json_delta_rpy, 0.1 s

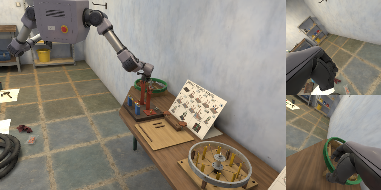R 398 -477 137, 3 1 -100, 94 33 4, 45, tips 15 16 124, 23 77 125, 5 76 125, -11 40 66, -27 38 60. L 440 419 361, 0 0 -100, -93 -37 0, 0, tips 21 -44 81, 20 -47 125, 5 -44 74, -11 -40 66, -27 -38 60. Base. Camera -1342 -798 871, 89 16 -42, 21 -98 6

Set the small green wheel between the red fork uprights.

{"right": {"position": {"x": 7.0, "y": 6.1, "z": -2.0}, "rotation": {"roll": 0.1, "pitch": -1.5, "yaw": -5.7}}}
